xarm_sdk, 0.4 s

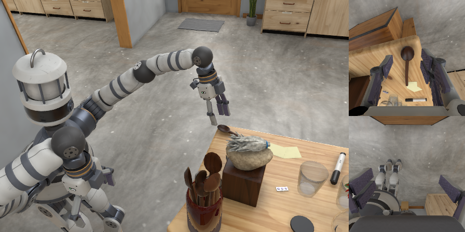R 345 -220 97, 0 0 -100, 0 -100 0, 120. L 568 246 64, 30 -11 -95, 33 94 -1, 56. Camera 721 -526 746, -30 70 -65, 94 34 -6
right.set_servo_cartesian([344.7, -220.3, 97.1, 180.0, -0.1, 0.0])
right.set_gripper_position(850)
left.set_servo_cartesian([568.4, 246.0, 63.7, -179.6, 18.6, 160.9])
left.set_gripper_position(399)

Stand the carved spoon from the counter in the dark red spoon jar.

right.set_servo_cartesian([344.5, -220.2, 97.0, 180.0, 0.0, 0.0])
left.set_servo_cartesian([576.4, 246.8, 62.7, -180.0, 20.1, 160.3])
